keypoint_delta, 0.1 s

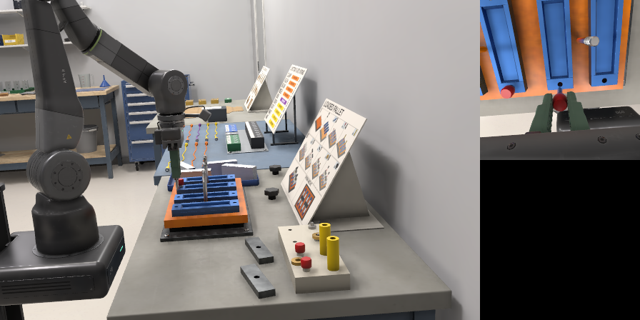R -182 323 1283, 0 100 -1, 5 -1 -100, 19. Base. Camera 454, -1 23 97, 100 6 0

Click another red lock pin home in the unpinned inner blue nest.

R500502499500500491499500511 B500500500
